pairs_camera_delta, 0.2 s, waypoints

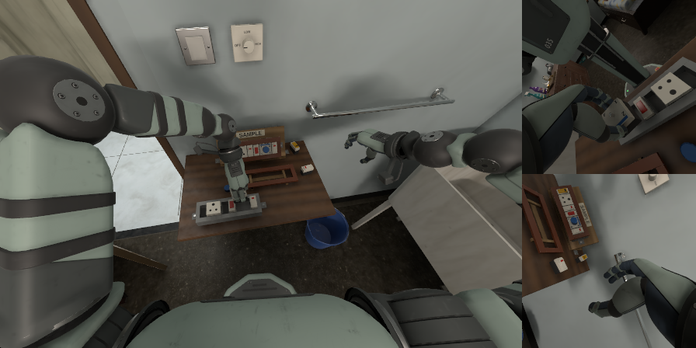R 290 -65 530, 7 30 95, -52 -80 29, 49, tips 13 9 105, 20 69 105, 5 70 105, -9 33 55. L -74 53 552, 2 52 85, -33 -80 50, 40, tips 13 -13 104, 20 -66 105, 5 -66 105, -9 -36 47. Base. Head -3 54. Camera 1432, 0 -59 -81

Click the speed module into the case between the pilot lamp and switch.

R: position x=+0 y=+0 z=+0 grip=+1 thumb thumb_x=+0 thumb_y=+0 thumb_z=+0 index index_x=+0 index_y=+1 index_z=-1 middle middle_x=+0 middle_y=+0 middle_z=+0 ring ring_x=+0 ring_y=+0 ring_z=+0 | L: position x=+8 y=+9 z=+1 rotation rx=-5.1 ry=+3.4 rz=+7.4 grip=-15 thumb thumb_x=+1 thumb_y=-20 thumb_z=-4 index index_x=-1 index_y=+10 index_z=-2 middle middle_x=+0 middle_y=+11 middle_z=-3 ring ring_x=+0 ring_y=+0 ring_z=+0 | base forward=+0 left=+0 turn_left=+0.0
